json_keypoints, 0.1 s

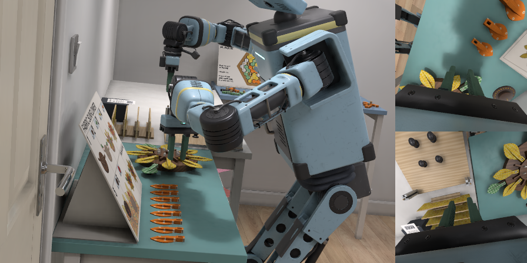R 404 -355 203, 0 0 -100, 1 100 0, 28. L 384 124 80, 0 0 -100, 94 33 0, 29. Base. Camera 513 1969 587, -10 -97 -22, -99 7 11
{"right": {"points": [404.0, -354.9, 322.7, 403.7, -379.1, 202.7, 404.0, -330.7, 202.7]}, "left": {"points": [383.1, 124.8, 200.5, 406.6, 132.2, 80.6, 360.7, 116.3, 80.4]}, "base": [0.0, 0.0, 0.000]}

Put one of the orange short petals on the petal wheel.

{"right": {"points": [404.1, -354.9, 322.3, 403.6, -379.2, 202.3, 403.9, -330.7, 202.3]}, "left": {"points": [388.9, 141.5, 200.5, 408.0, 157.1, 80.6, 371.2, 125.4, 80.4]}, "base": [0.0, 0.1, 0.000]}
